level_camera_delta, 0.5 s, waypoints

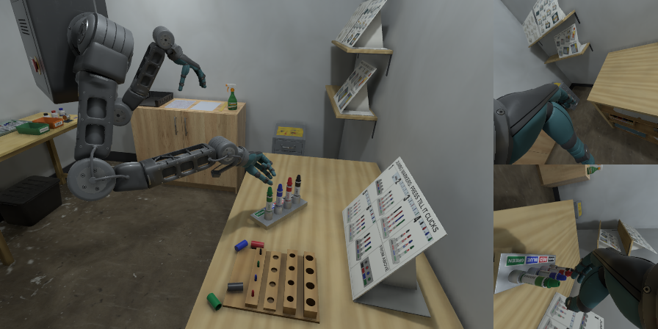R 90 478 859, 76 64 -14, 18 0 98, 37, tips 15 21 124, 24 73 126, 6 73 125, -10 40 66. L -230 249 1249, 0 100 0, -76 0 -65, 96, tips 15 12 123, 21 -106 124, 4 -106 125, -13 -107 122. Camera 669, 1 44 90, 100 -2 0

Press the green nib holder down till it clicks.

R503499500505500528467t501516496i499489498m500490498r500500499 L500500500500500500500
